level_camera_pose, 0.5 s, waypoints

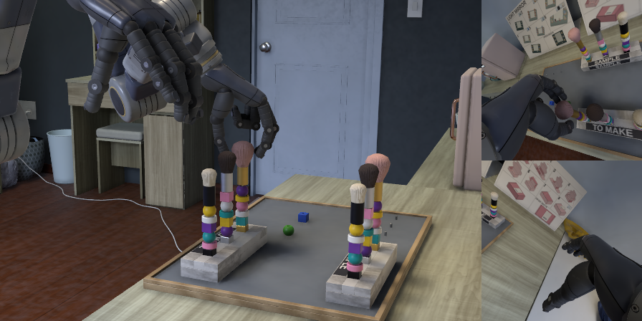R -102 100 703, 0 100 0, 92 0 -38, 96, tips 15 -12 123, 21 106 124, 4 106 125, -13 107 122, -28 104 102. L 4 222 1071, 0 100 0, -99 0 -14, 40, tips 15 -19 124, 23 -74 125, 6 -75 125, -10 -40 66, -22 -39 60. Base. Camera 1198, 0 22 98, 100 -1 0
R475525426500600500592500462096t500500500i500500500m500500500r500500500l500500500 L501556518500600500401500486040t500500500i500500500m500500500r500500500l500500500 B500500500

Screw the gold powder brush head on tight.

L501555518500600500401500487031t500495500i500504500m500504500
